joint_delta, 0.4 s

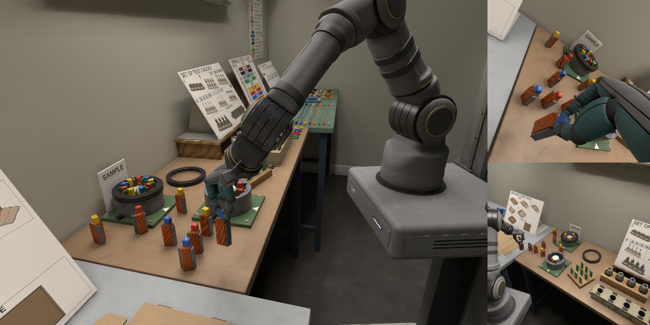R joints -12 29 24 100 -58 60 112, 499 155 966, 0 0 -100, 71 -70 0, 3, tips 13 27 104, 13 48 105, 6 37 56. Torso joints 575. Base. Camera 441 656 1274, 2 -92 -38, -100 0 -5

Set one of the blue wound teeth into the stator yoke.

R555442460485592594520497t502511496i502490497m500501498
